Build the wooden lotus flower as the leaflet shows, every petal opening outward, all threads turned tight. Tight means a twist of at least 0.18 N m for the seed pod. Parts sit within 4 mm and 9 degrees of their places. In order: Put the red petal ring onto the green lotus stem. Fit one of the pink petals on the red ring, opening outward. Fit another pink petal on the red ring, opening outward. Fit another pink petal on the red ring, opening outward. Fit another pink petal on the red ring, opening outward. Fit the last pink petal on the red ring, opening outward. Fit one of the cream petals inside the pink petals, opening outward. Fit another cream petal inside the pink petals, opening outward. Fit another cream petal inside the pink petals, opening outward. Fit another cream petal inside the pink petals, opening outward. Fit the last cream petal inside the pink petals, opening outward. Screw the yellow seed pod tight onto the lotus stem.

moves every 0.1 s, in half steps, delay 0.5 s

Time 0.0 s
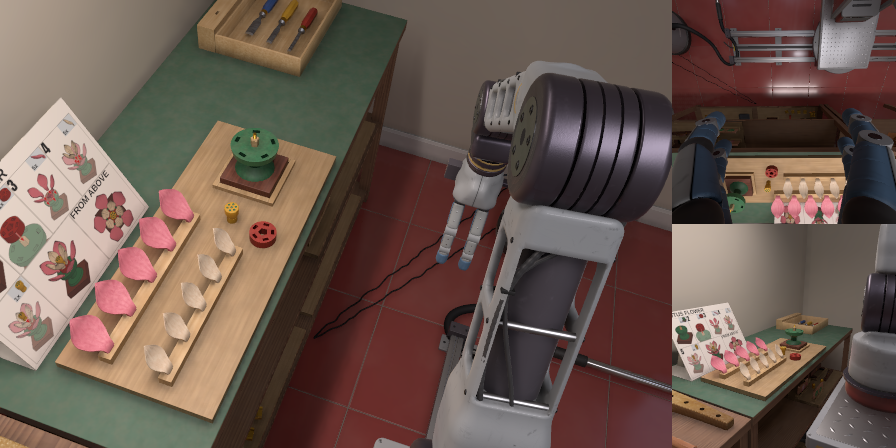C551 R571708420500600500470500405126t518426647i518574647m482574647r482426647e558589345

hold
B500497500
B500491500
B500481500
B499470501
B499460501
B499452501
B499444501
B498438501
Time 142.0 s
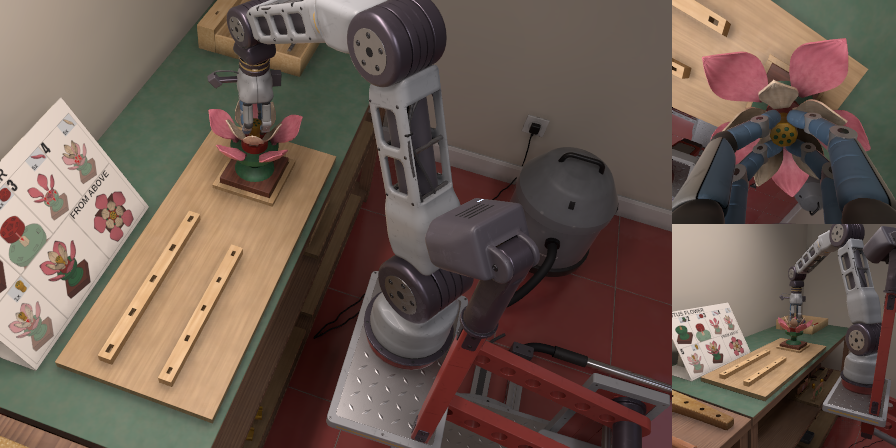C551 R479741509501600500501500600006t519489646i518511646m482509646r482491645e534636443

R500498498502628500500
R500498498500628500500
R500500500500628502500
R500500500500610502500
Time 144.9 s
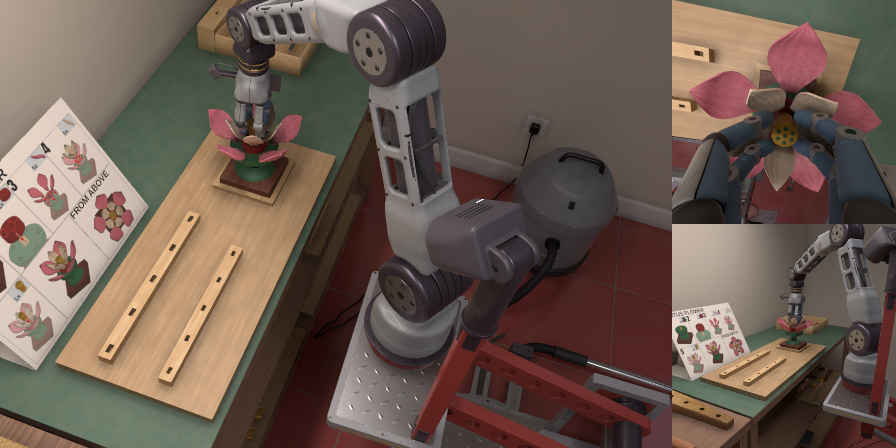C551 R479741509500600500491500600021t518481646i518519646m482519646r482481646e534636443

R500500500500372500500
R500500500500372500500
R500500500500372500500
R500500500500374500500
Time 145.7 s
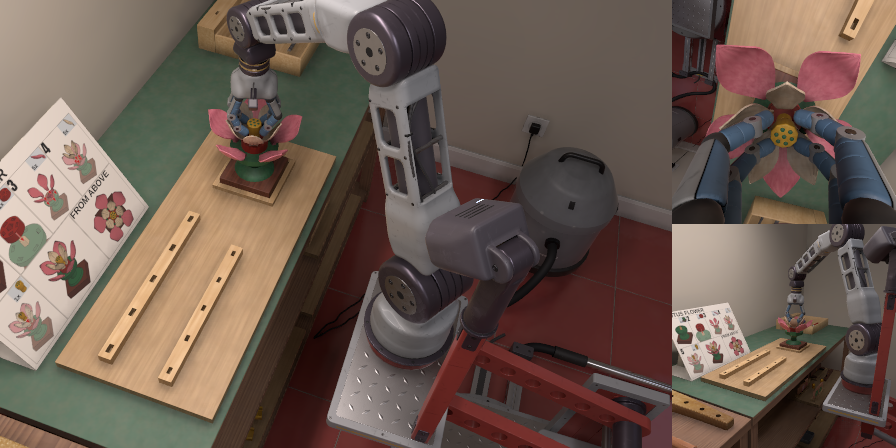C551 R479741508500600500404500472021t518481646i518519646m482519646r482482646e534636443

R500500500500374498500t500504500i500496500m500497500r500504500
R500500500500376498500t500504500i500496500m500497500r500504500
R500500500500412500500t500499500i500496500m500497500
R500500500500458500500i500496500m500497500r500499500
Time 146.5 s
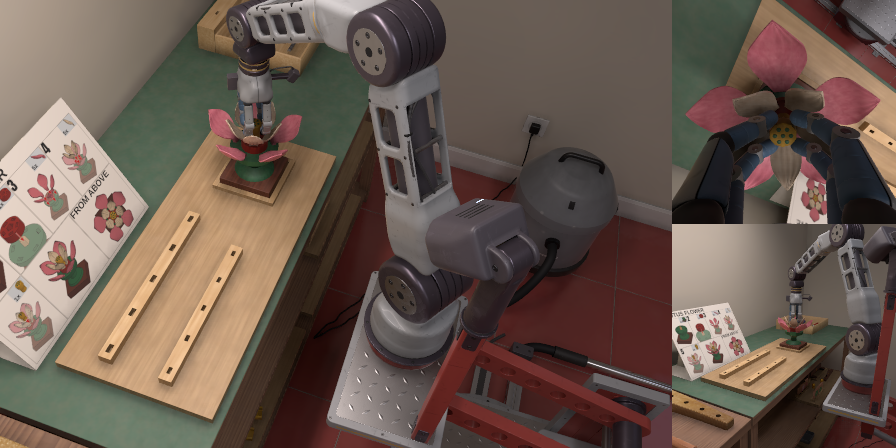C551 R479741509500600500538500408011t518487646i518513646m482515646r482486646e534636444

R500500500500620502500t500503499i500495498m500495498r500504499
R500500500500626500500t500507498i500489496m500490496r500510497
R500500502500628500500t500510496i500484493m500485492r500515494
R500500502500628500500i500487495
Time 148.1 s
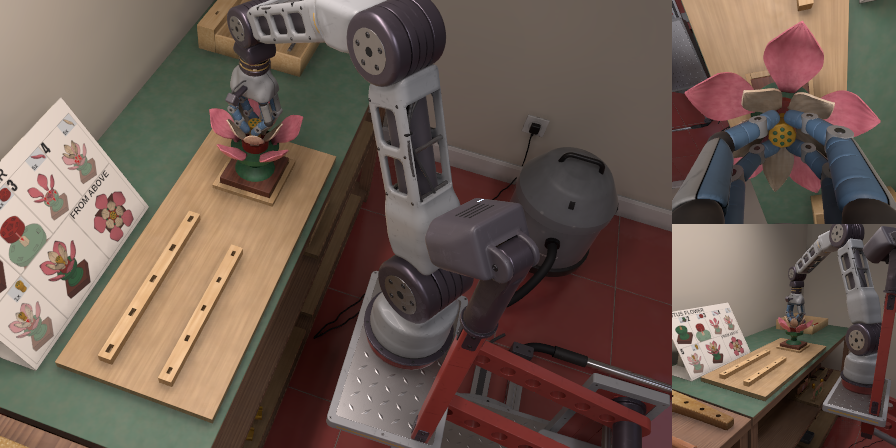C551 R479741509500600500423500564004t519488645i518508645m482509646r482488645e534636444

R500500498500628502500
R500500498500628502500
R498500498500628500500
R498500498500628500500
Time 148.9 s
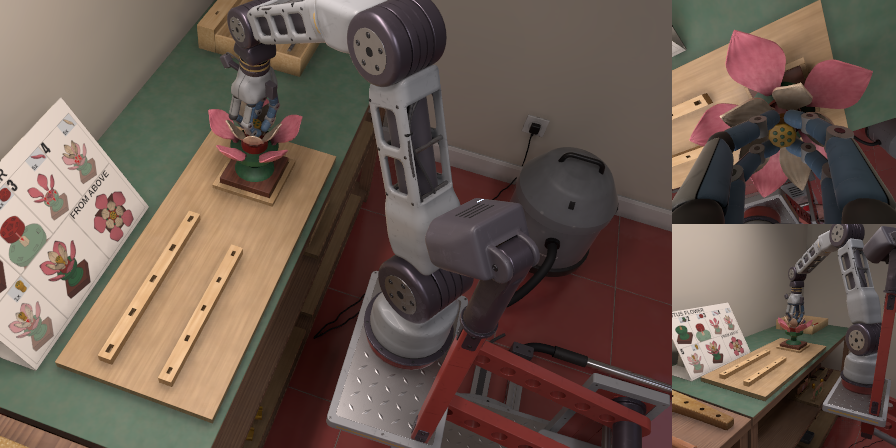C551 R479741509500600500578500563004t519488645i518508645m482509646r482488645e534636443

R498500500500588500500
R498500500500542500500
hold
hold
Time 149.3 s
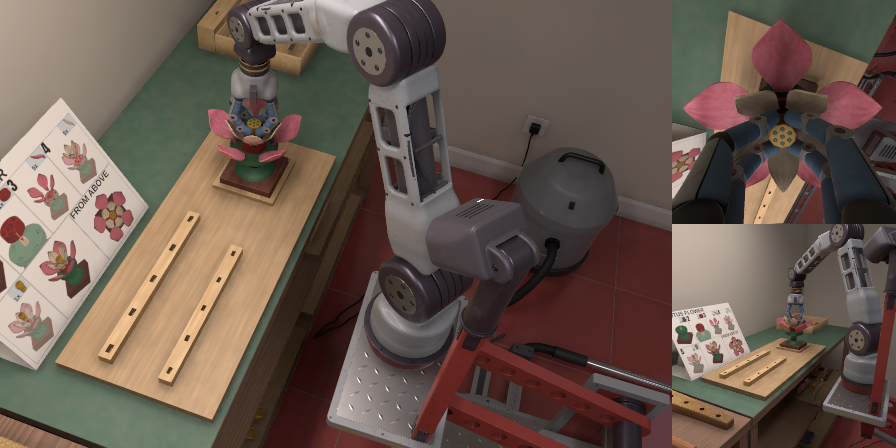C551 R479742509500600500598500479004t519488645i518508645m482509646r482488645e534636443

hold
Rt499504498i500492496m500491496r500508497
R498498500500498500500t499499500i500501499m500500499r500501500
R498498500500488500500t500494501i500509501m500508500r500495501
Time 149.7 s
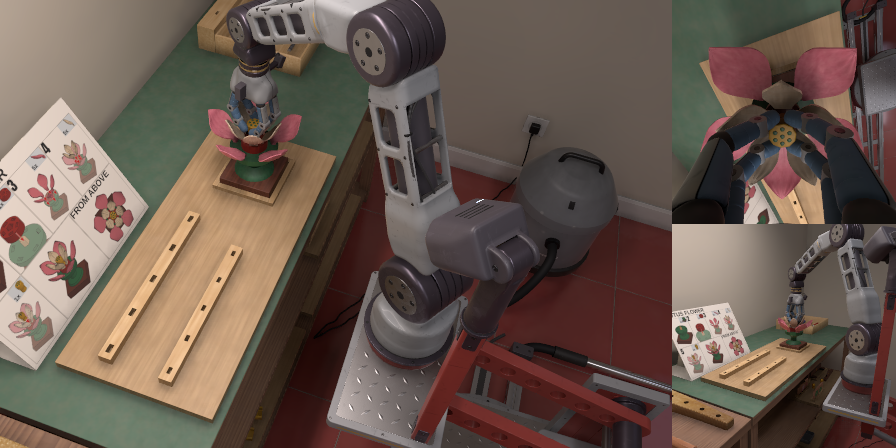C551 R479742509500600500582500443004t519488645i518508645m482509646r482488645e534636444

R498500500500448500500t500493502i500510502m500509501r500494502
R500500500500404500500t500494502i500509502m500509501r500493502
R500500500500378500500i500505501m500505501r500496501
R500500500500374500500t499500500i500501500m500501500r500499500
R500500500500374500500t500501500
R500500500500372500500
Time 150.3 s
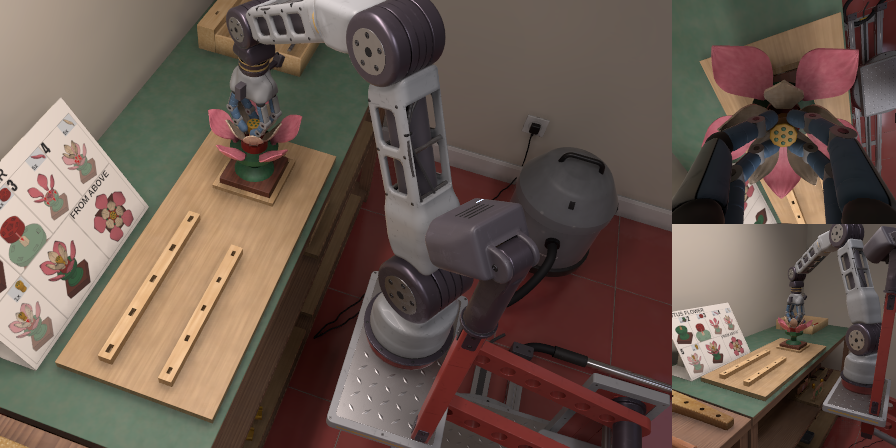C551 R479741509500600500589500454015t519484646i518515646m482515646r482485646e534636444

R500500500500372500500
R500500500500372500500
R500500500500374500500
R500500500500374500500
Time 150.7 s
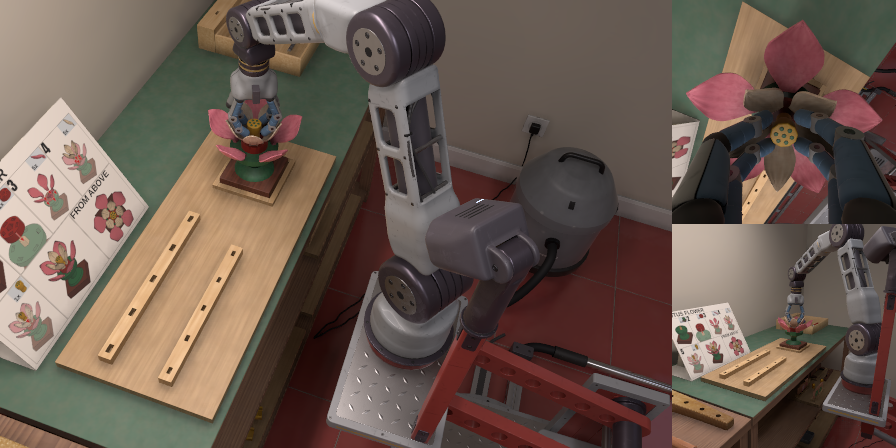C551 R479742509500600500593500537022t518481647i518519647m482519647r482481647e534636444

R500500500500372500500
R500500500500372500500
R500500500500372500500
R500500500502374498500
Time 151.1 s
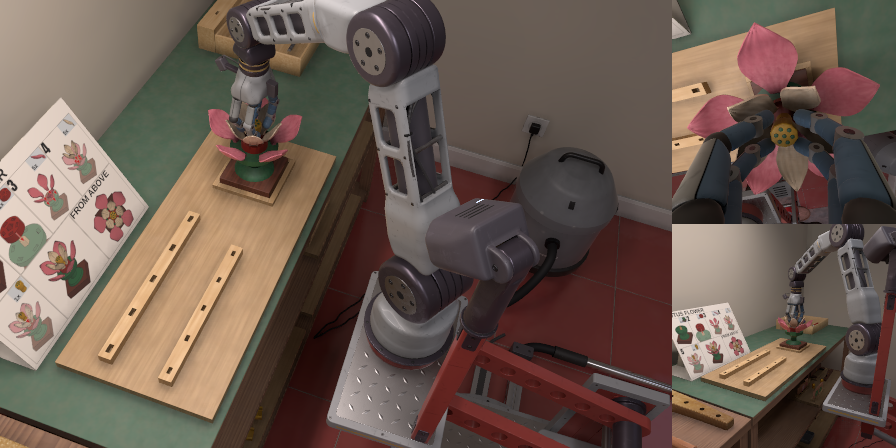C551 R479741509500600500530500595021t519482647i518519647m482519647r482481647e534636444

R500500500502374498500
R500500500500372500500
R500500500500372500500
R500500500500372500500
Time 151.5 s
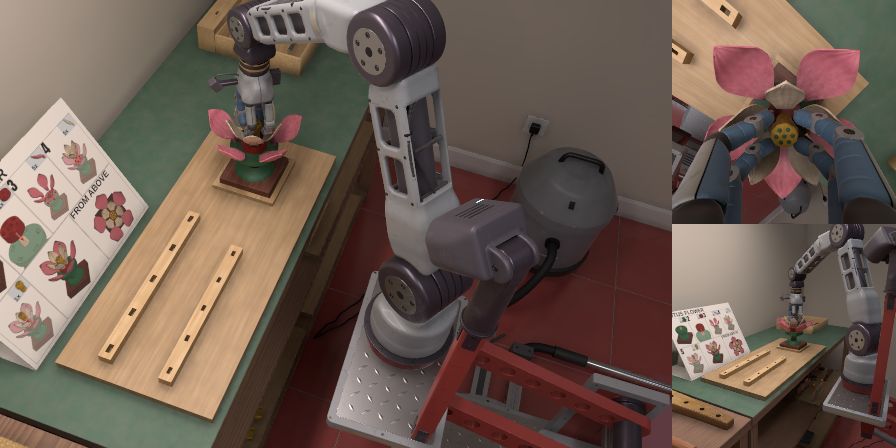C551 R479741509500600500445500584021t519482647i518519647m482519647r482481647e534636444

R500500500500372498500
R500500500500372498500
R500500500500374500500
R500500500500374500500t500503500i500497500m500498500r500502500
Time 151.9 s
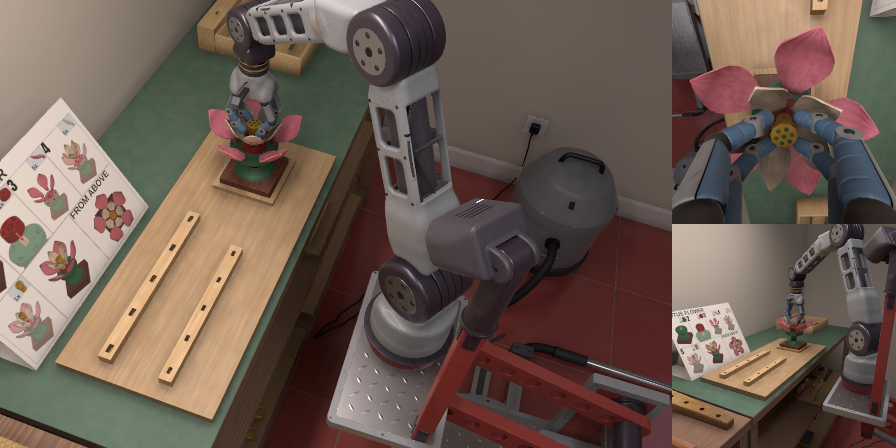C551 R479741509500600500401500511021t519482647i518519647m482519647r482481647e534636443

R500500500500372500500t500506500i500494500m500495500r500506500
R500500500502372500500
R500500500502372500500t500506500i500494500m500495500r500506500
R500500500500382500500t500501500i500494500m500495500r500506500
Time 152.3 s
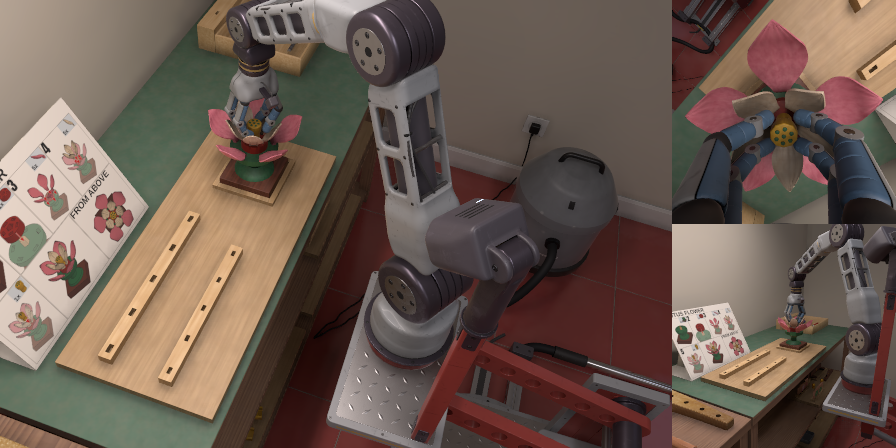C551 R479741509500600500428500430021t519482647i518519647m482519647r482481647e534636444

R500500500500422498500i500494499m500495500r500501499
R500500500500466500500t500504498i500495497m500496498r500506497
Rt500508497i500490495m500491496r500511495
R500500500500506500500t499509497i500489495m500491496r500512495
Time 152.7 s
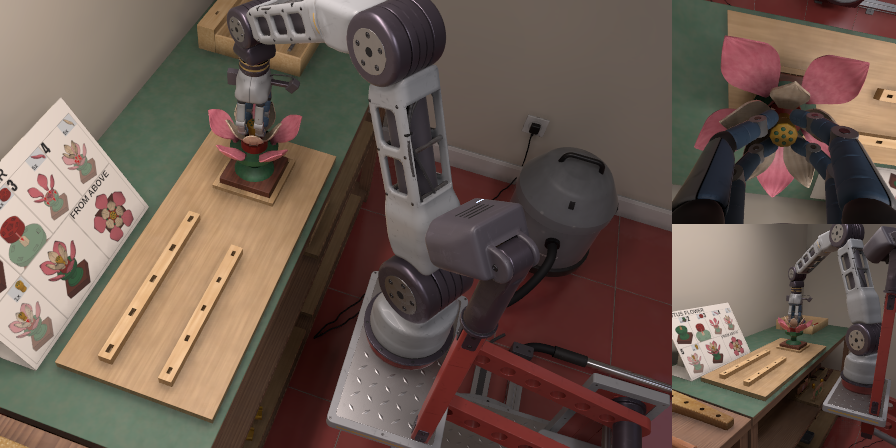C551 R479741509500600500509500400009t519488647i518513647m482514647r482486647e534636443

R500500500500548500500t499508497m500491496
R500498500500594500500r500511496
R500498500500622500500
R500498500500628500500t499508496i500488495m500490495r500512495
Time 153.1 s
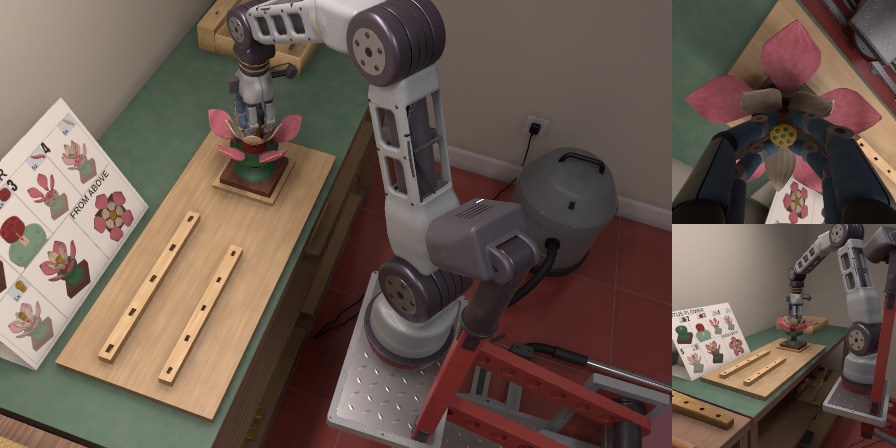C551 R479742509500600500543500410005t519490646i518511646m482511646r482488646e534636444

R500500500500628500500t499509496i500487494m500488495r500513494
R500500500500628502500t499510495i500485493m500487494r500515493
R500498500500628502500
R500498500500628502500r500514494
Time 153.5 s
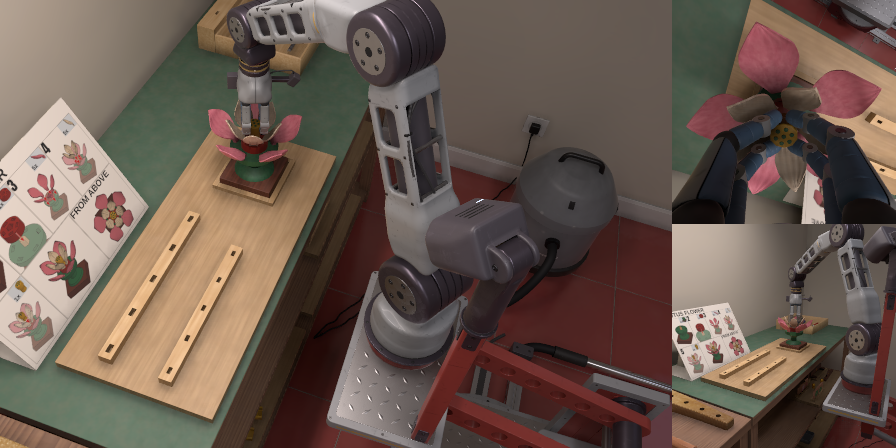C551 R479742509500600500491500400003t519491646i518510646m482511646r482489646e534636444

R500498500498628500500
R500498500498628500500
R500498500500628500500
R500498500500628500500
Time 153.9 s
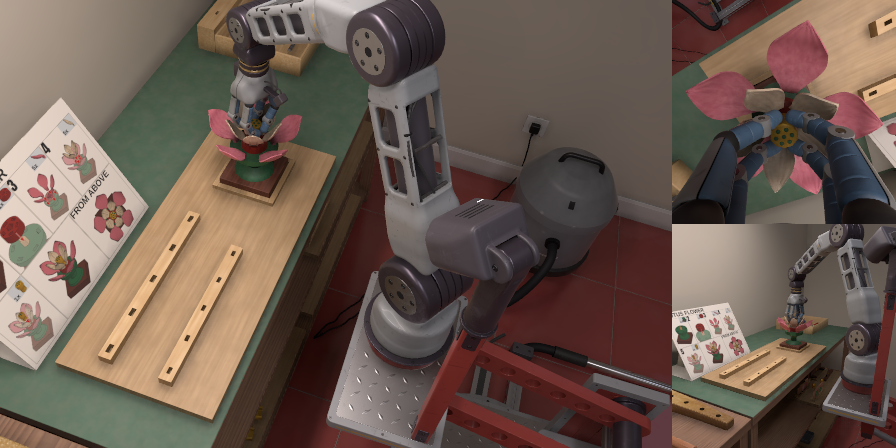C551 R479742509500600500417500444002t519491646i518510646m482511646r482490646e534636443

R500498500500628502500
R500498500500628502500
R500498500500628500500
R500498500500628500500
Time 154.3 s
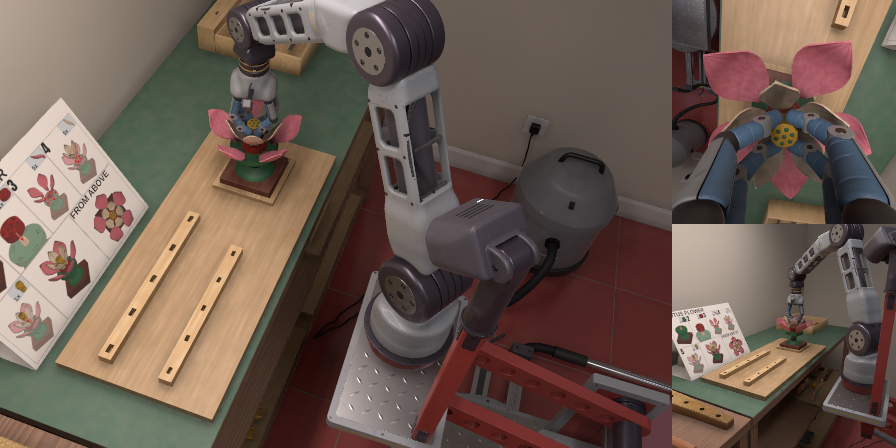C551 R479742509500600500404500529002t519491646i518510646m482511646r482490646e534636444

R500498500500628500500
R500498500500628502500
R500498500500628502500
R500498500500628500500
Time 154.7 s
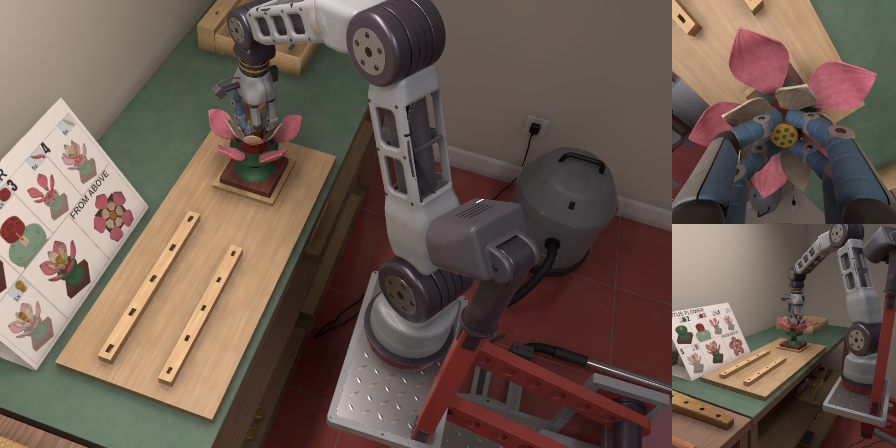C551 R479742509500600500462500592002t519491646i518510646m482511646r482490646e534636444

R500498500500628500500
R500498500500628500500
R502498500500628502500
R500498498500628500500
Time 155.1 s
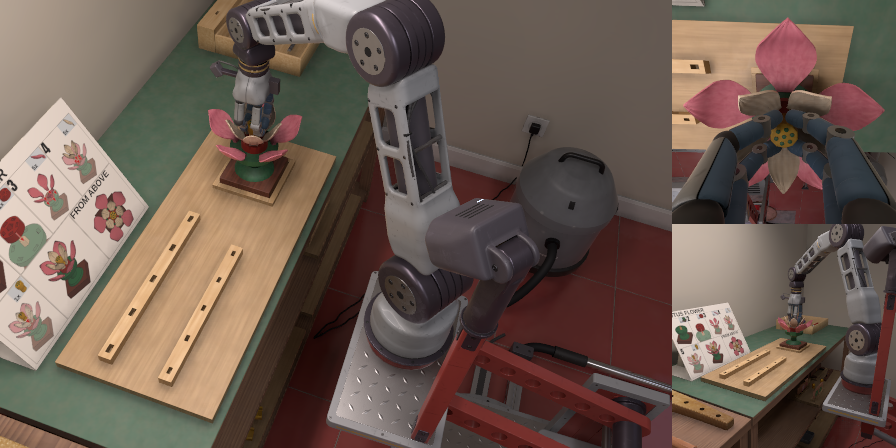C551 R479742509500600500547500588002t519491646i518510646m482511646r482490646e534636444

R500498498500628500500
R500500498500620500500
R500498500500580500500
R500498500500534500500
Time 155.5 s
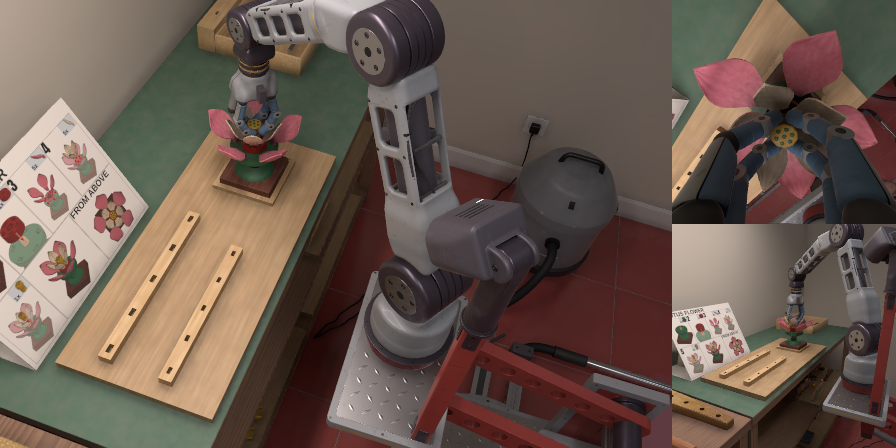C551 R479742509500600500598500519002t519491646i518510646m482510646r482490646e534636444

Rt499508497i500488495m500489496r500512495
Rt499507498i500489496m500491497r500510496
Rt499506498i500490496m500492497r500509496
Rt499505497i500491496m500493497r500508496
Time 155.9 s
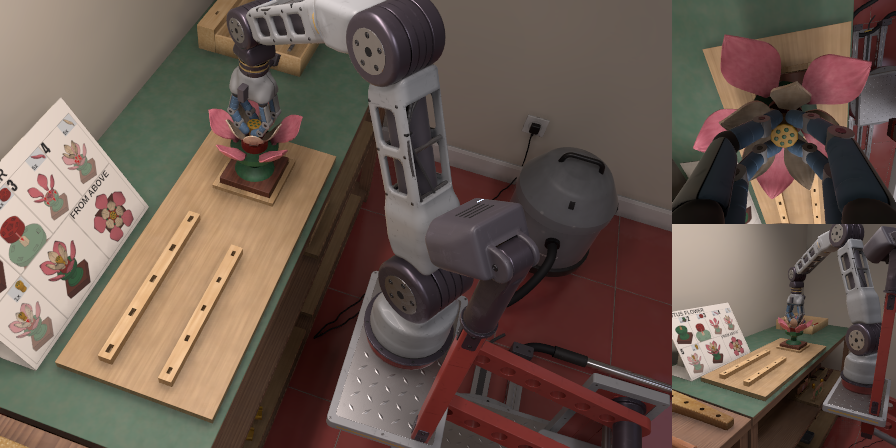C551 R479742509500600500584500445002t519491646i518510646m482510645r482490646e534636444

Rt499499499i500498499m500499499r500501499
R500500498500498500500t499493500i500506500m500505500r500494500
Rt499491501i500508501m500508501r500492501
R500500498500472500500t500491500i500509500m500508501r500492500
R500500500500426500500t500494500i500507500
R500500500500390500500t500499500i500502500m500502500r500498500
R500500500500376500500
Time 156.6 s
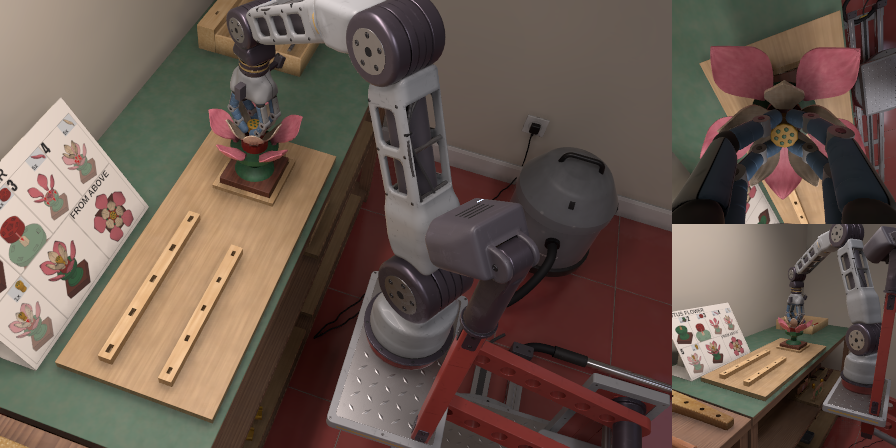C551 R479742509500600500582500443005t519490646i518511646m482511646r482489646e534636444

R500500500500372500500m500499500
R500500500500372500500t500501500i500499500
R500500502500372500500
R500500500500374500500
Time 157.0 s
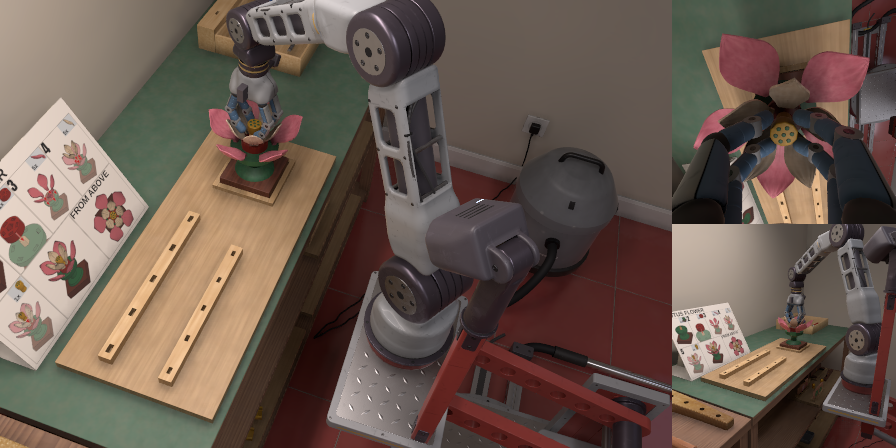C551 R479742509500600500596500473024t518480646i518520647m482519647r482481646e534636444

R500500500502374500500
R500500500502374500500
R500500500500372498500
R500500500500372498500
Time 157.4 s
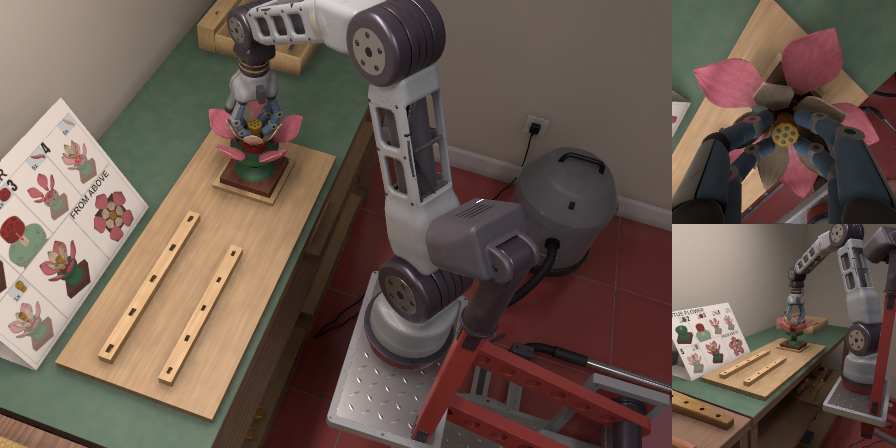C551 R479742508500600500582500557022t518481647i518519647m482519647r482481646e534636444

R500500500500372500500
R500500500500374500500
R500500500500374500500
R500500500500372500500
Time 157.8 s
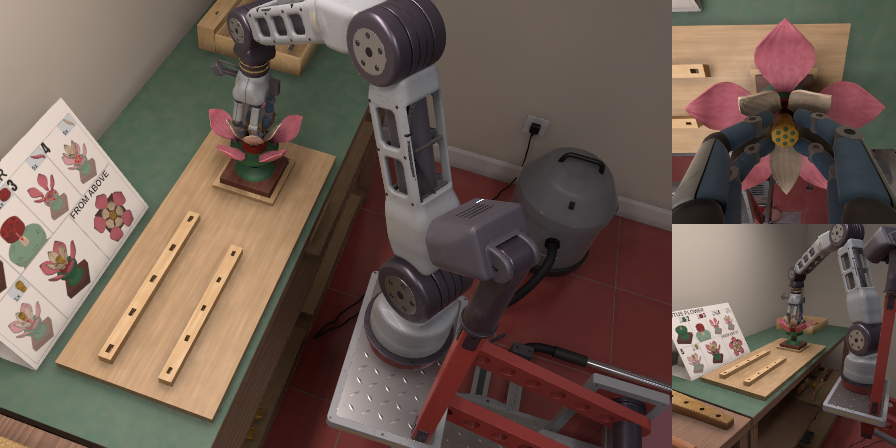C551 R479742509500600500509500600021t518482647i518519647m482518647r482481646e534636444

R500500500500372500500
R500500500500374498500
R500500500502374498500
R500500500502372500500
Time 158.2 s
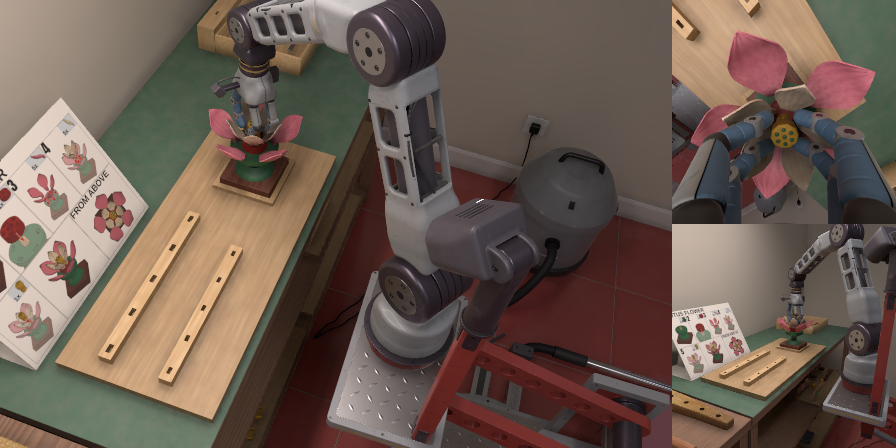C551 R479742509500600500429500570021t518482647i518519647m482518647r482481646e534636444

R500500500500372500500
R500500500500374500500
R500500500500374498500t500504500i500496500m500497500r500503500
R500500500500372498500t500505500i500495500m500495500r500505500
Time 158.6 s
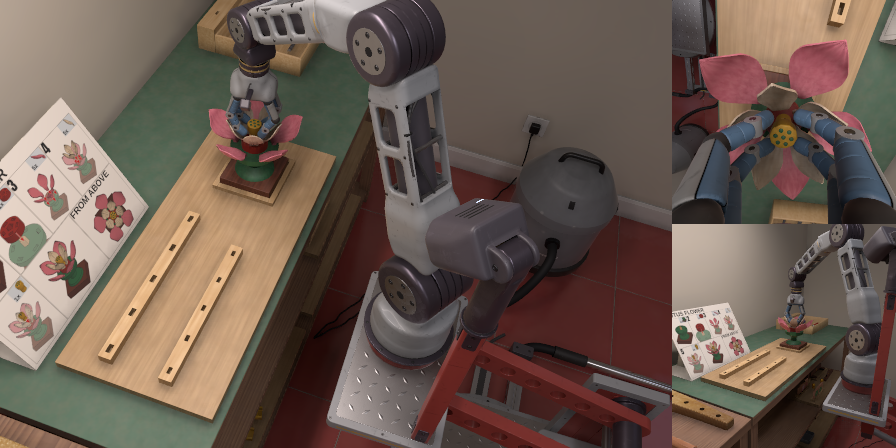C551 R479742509500600500400500490021t518482647i518519647m482518647r482481646e534636444

R500500500500372500500t500505500i500495500m500495500
R500500500500374500500t501500500i500494500m500495500r500505500
R500500500500400500500t500499500i500494500m500495500r500505500
R500500500500444500500i500494500m500495500r500505500
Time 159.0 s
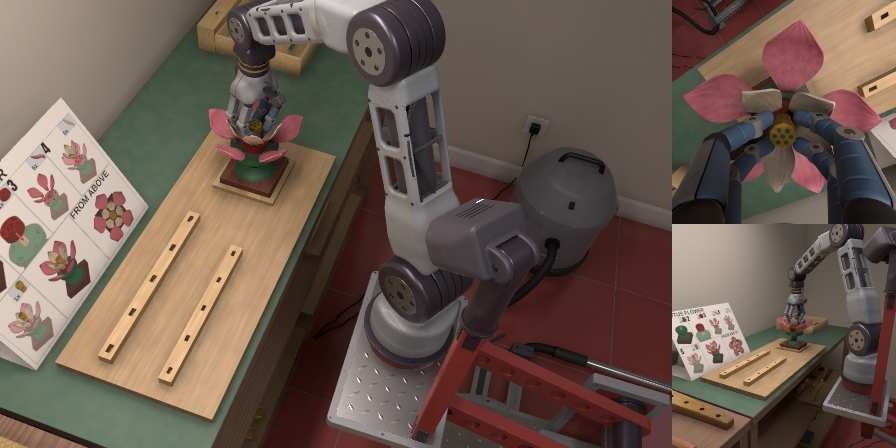C551 R479742509500600500454500411020t518482647i518518647m482518647r482481646e534636444

Ri500499499m500495500r500505500
R500500500500496500500t500503499i500495498m500497499r500504499
Rt500508497i500488494m500491495r500511495
Rt500511496i500483493m500486493r500515493
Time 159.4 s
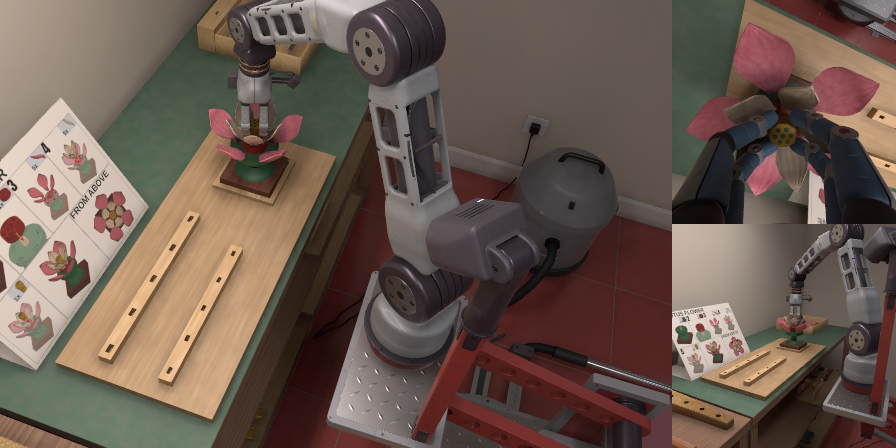C551 R479742509500600500528500404011t519486647i518513647m482513647r482486647e534636444

Rm500487494
Rm500489495
Rr500512494
R500498502i500484493
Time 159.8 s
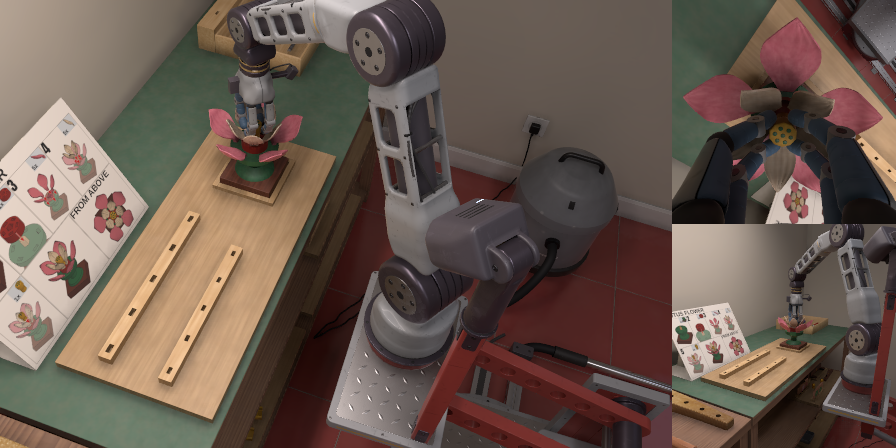C551 R479742509500600500542500409011t519485647i518512647m482510647r482488647e534636444

R502496502r500513494
Rt499509496i500483492m500489495
hold
Rt499510496r500513494
Ri500482492m500489495
R500498502500508500500m500488494r500514493
R500498502500548500500t499511495i500481491
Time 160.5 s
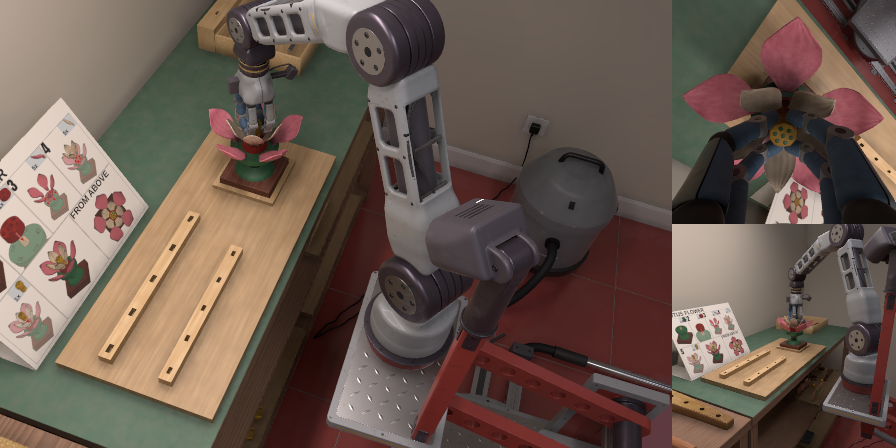C551 R479742509500600500542500409007t519487646i518511647m482507645r482491646e534636444

R500496500500594500500m500487494r500515493
R500498500500620500500
R500498500500626502500t499512494i500480490m500486493r500516492
R500498500500626502500
R502496500500626500500
R500496500500626500500
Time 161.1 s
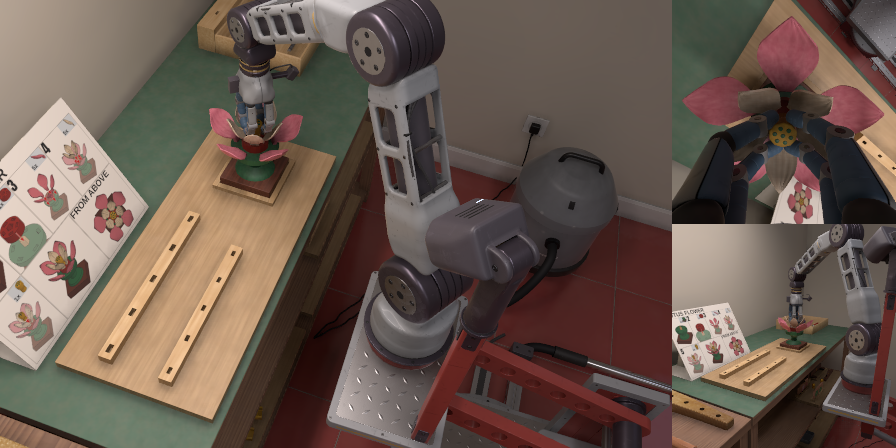C551 R479742509500600500523500403006t519487646i518510647m482507645r482491646e534636444

R500498500500626500500
R500498500500626500500
R500498500500624500500
R500496500500624502500
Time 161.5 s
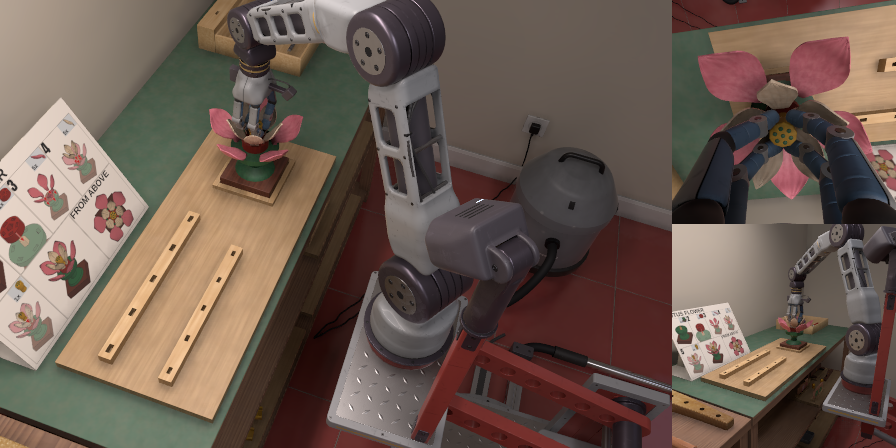C551 R479742509500600500441500420006t519488646i518510647m482506645r482492645e534636444

R502496500500620502500
R502496500500598500500
R500498498500574500500
R500498498500558500500
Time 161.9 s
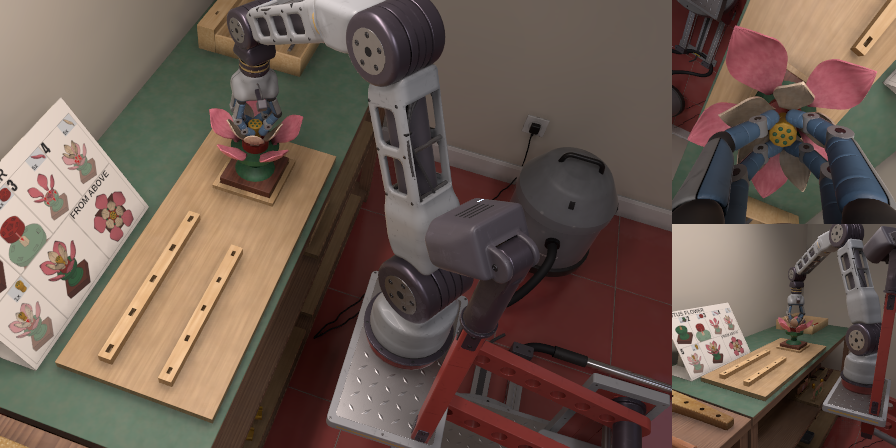C551 R479742509500600500400500494006t519488646i518510646m482506645r482492645e534636444

R500496500500554500500
R500496500500552500500
R500496500500552500500
R500496500500552502500
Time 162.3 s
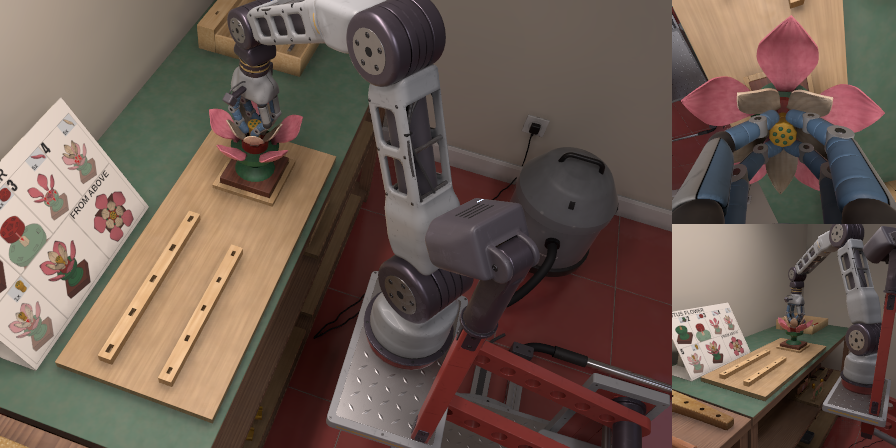C551 R479742509500600500422500563006t519488646i518510647m482506645r482492645e534636444

R500496500500552502500
R500496500500554500500
R500496500500554500500
R500496500500552500500
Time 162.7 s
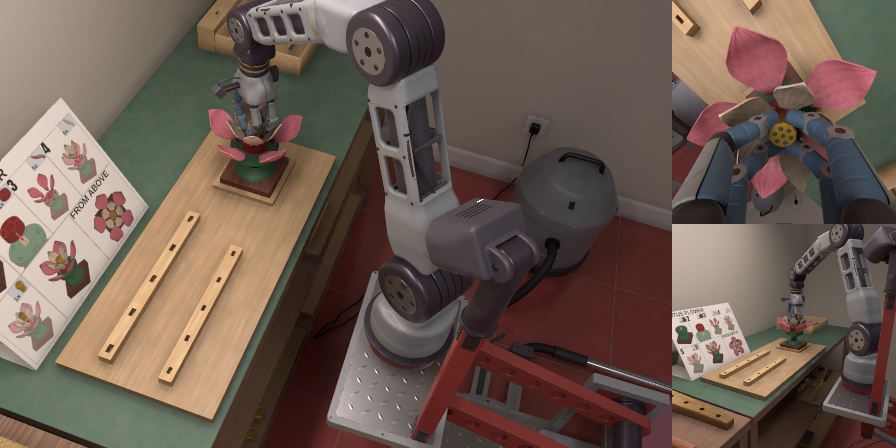C551 R479742509500600500451500587006t519488646i518510647m482506645r482492645e534636444

R500496498500552500500
R500496500500552500500
R500496500500554500500
R500496500500554500500
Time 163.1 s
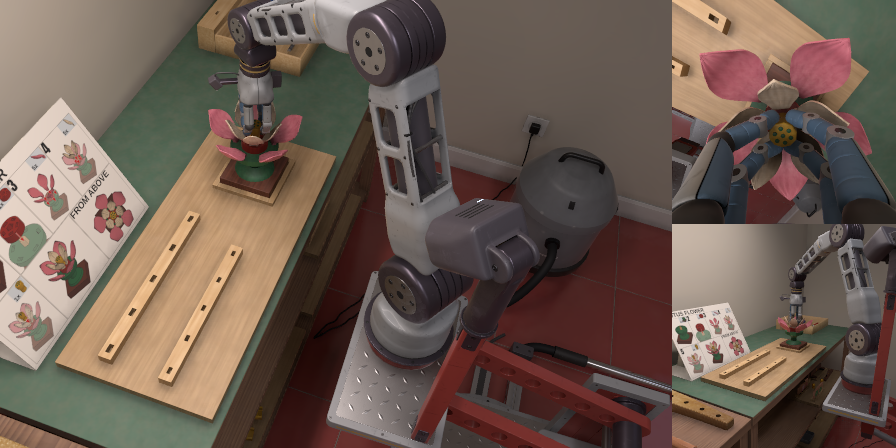C551 R479742509500600500487500599006t519488646i518510647m482506645r482492645e534636444

R500496500500552502500
R500496500500552502500
R500496500500554500500i500479490m500484492r500517492
R500496498500554500500
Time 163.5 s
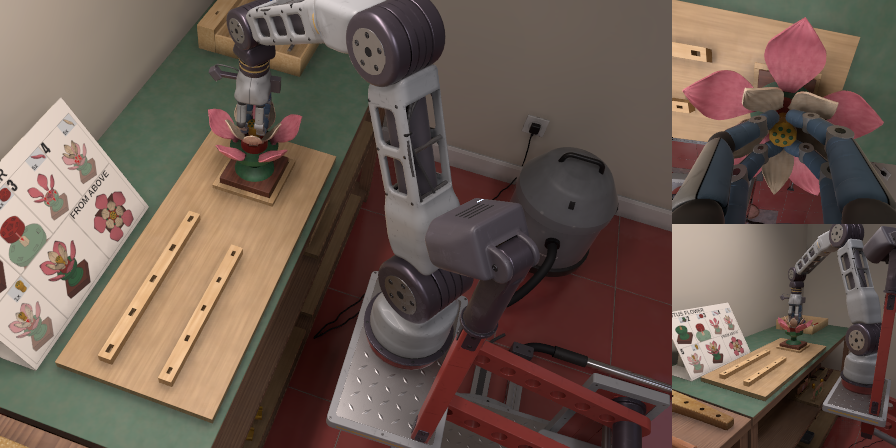C551 R479742509500600500523499597006t519488646i518510647m482506645r482492645e534636444

R500496500500552500500
R500496500500552500500
R500498500500554500500
R500498498500554502500
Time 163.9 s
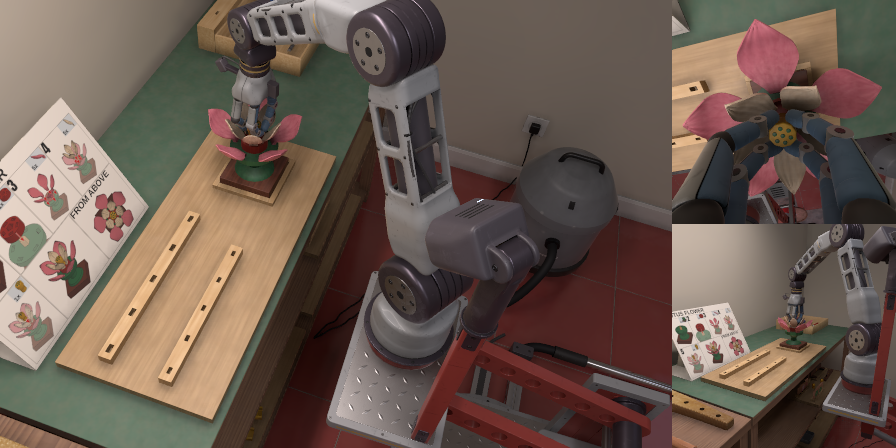C551 R479742509500600500556500583005t519488646i518509646m482506645r482492645e534636444

R500496500500552502500
R500496500500540500500
R500500500500500500500
hold
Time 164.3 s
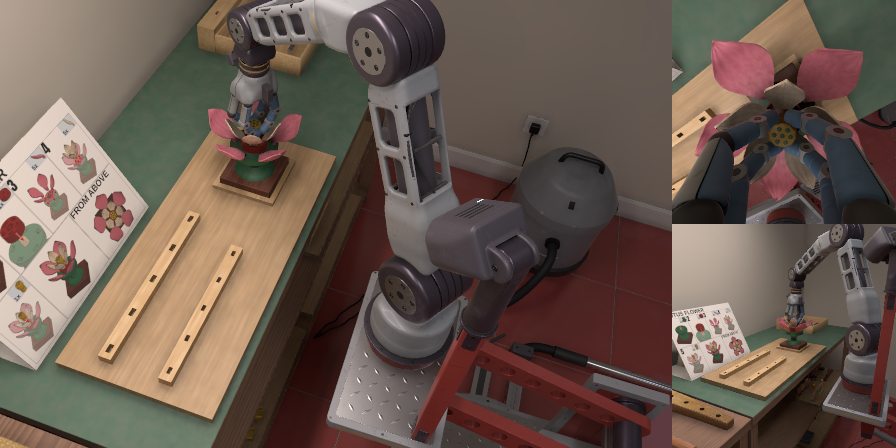C551 R479742509501600500582499557004t519488646i518508646m482507645r482492645e534636444

hold
hold
hold
Rt499512495
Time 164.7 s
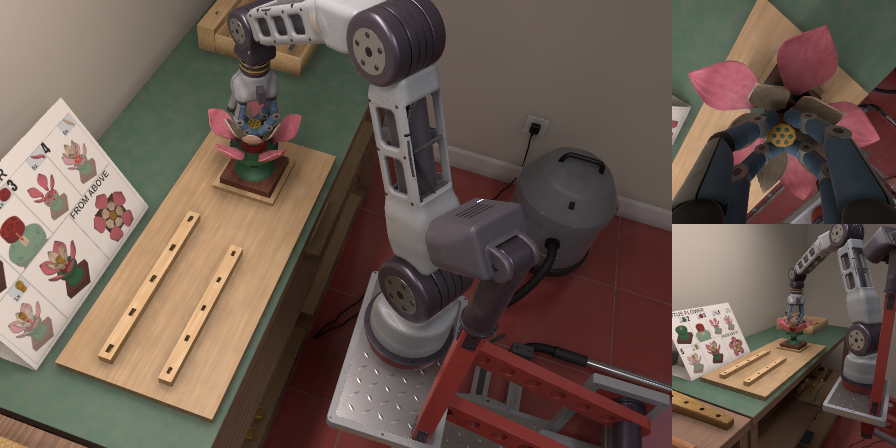C551 R479742509500600500595500531004t519487646i518508646m482506645r482494645e534636444

Rt499509496i500484492m500487493r500512493
Rt499502499i500496497m500499498r500502498
Rt499494501i500508500m500510501r500490501
Rt499492501i500511500m500514501r500487501
Rt499491501i500511500m500515502r500485502
Ri500508500m500510501r500489501
Rt500499501i500503501m500503501r500497501
Rt500501500r500501500
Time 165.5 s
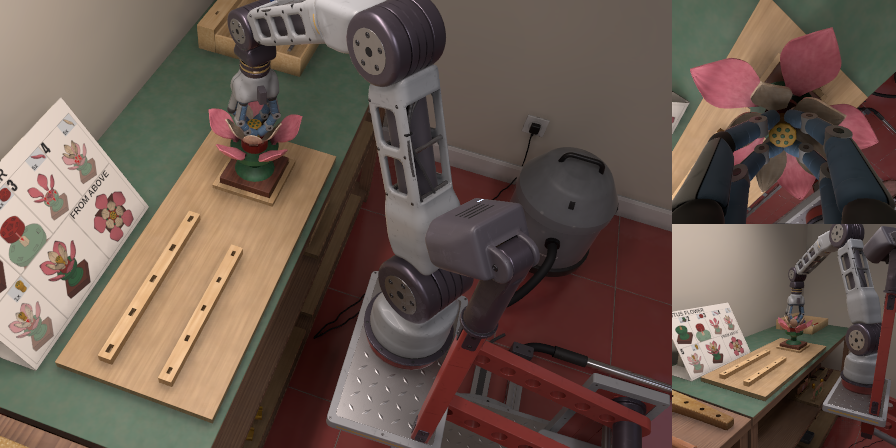C551 R479742509500600501593500538005t519488645i518509646m482507645r482493645e534636444

Ri500499500m500498500
R500500500500498500500
hold
R500500500500498500500
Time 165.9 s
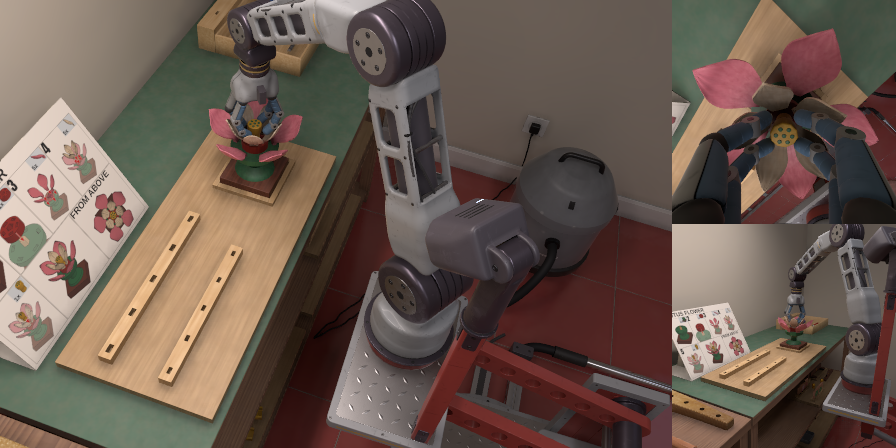C551 R479742509500600501593500537026t518479646i518521646m482522646r482478647e534636444

hold
hold
hold
hold
hold
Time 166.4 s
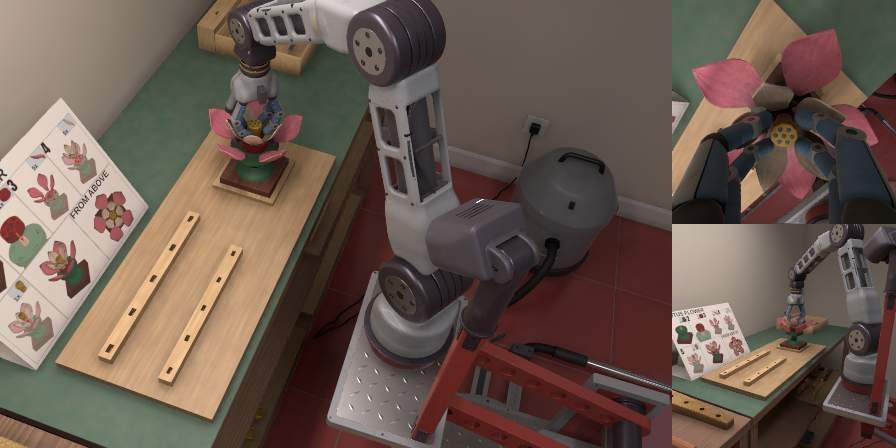C551 R479742509500600501592500538024t518480646i518520647m482520647r482480647e534636444

R500502500
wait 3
R500480500
R500458498
R502428498
R507412493t500498500i500502500m500502500r500498500
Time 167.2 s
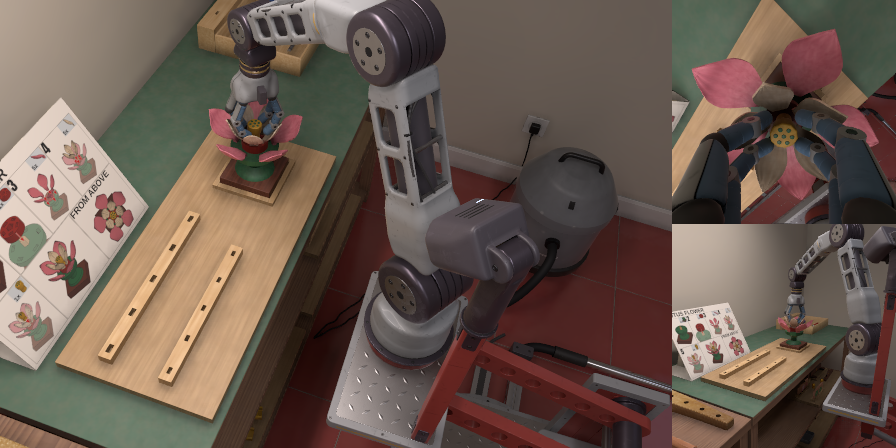C551 R479742509500600501592500539024t518480646i518520646m482520647r482480647e534636444

R522402475t500494500i500505500m500506500r500495500
R536404456t500492500i500507500m500508500r500493500
R548414442i500506500m500506500r500494500
R552426439
R543446449
